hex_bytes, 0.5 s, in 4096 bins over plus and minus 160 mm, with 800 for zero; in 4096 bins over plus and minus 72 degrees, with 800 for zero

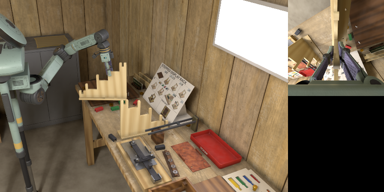R -193 756 1665, 18 98 0, -2 0 100, 12. Base. Camera 1051, 2 48 88, 100 -4 0

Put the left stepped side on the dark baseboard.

8088057FE800800800FFD8A980C82D
